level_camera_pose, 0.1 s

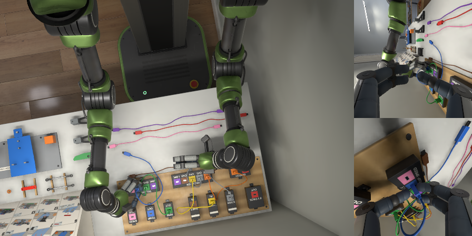R -129 1366 -159, 55 78 30, 6 -40 91, 10, tips 0 -14 129, 12 15 130, -12 12 130. L -3 1247 -57, -95 29 -9, 30 95 -6, 14, tips 0 16 129, 12 -15 131, -12 -15 131. Base. Camera 1401, 0 100 8, 100 0 0
R468841210555578530506460591010t500500500i500500500m500500500 L499812236405529491530595494014t500500500i500500500m500500500 B500500500

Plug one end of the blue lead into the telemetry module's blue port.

R467840211555578530506460592012t500499500i500499498m500503501 L499812236405529491530595494015
